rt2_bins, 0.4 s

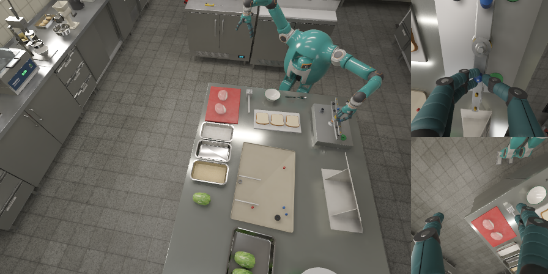R 385 -456 444, 0 0 -100, 0 100 0, 126, tips 0 -75 146, 12 74 147, -12 74 147. L 469 513 176, 7 -2 -100, -53 84 -5, 4, tips 0 12 145, 12 -7 146, -12 -10 147. Base. Camera 1850 436 1540, -39 -37 -85, -65 76 -3

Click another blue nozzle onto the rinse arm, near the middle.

0 128 128 128 128 128 128 0 128 128 128 128 128 128 128 128 128 127 128 130 128 128 128 255 128 128 128 128 128 128 128 128 128 128 128 128
